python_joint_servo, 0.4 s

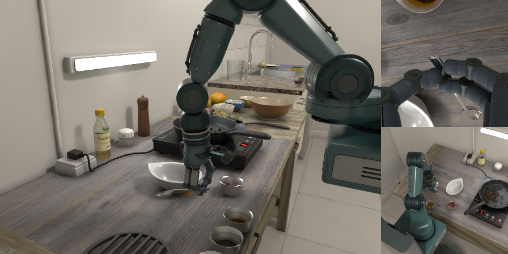R joints -47 28 38 122 -7 25 -54, 399 180 81, -8 -9 -99, 16 98 -10, 0, tips 0 -9 109, 10 6 109, -10 1 107. Torso joints 729. Camera 158 745 426, 42 -86 -30, -90 -44 1
arm.servo_j([-0.827, 0.483, 0.670, 2.137, -0.121, 0.445, -0.948])
arm.gripper.move(0.000)
arm.move_thumb(0.000, -0.009, 0.109)
arm.move_index(0.010, 0.006, 0.109)
arm.move_middle(-0.010, 0.001, 0.107)
torso.move(0.729)

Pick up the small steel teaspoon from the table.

arm.servo_j([-0.988, 0.540, 0.937, 1.895, -0.675, 0.379, -0.314])
arm.move_thumb(0.000, -0.006, 0.107)
arm.move_index(0.010, 0.002, 0.107)
